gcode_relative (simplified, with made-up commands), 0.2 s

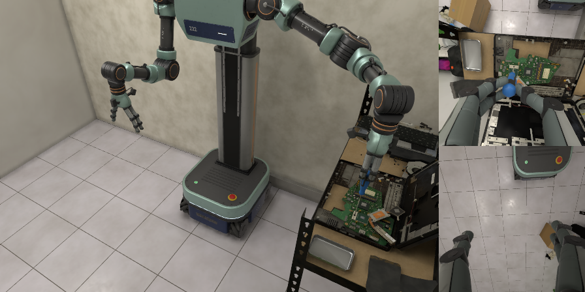R 433 -237 785, 0 0 -100, 0 100 0, 126, tips 0 -75 146, 12 74 147, -12 74 147. L 410 706 901, 5 0 -100, -100 -2 -5, 9, tips 0 12 145, 12 -14 146, -12 -15 146. Camera 1206 705 1537, -67 -42 -61, -51 86 -2

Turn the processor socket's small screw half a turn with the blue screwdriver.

T2 G91 G1 X0.5 Y-0.3 Z0.0 A0.3 B-0.1 C12.3 S0.0
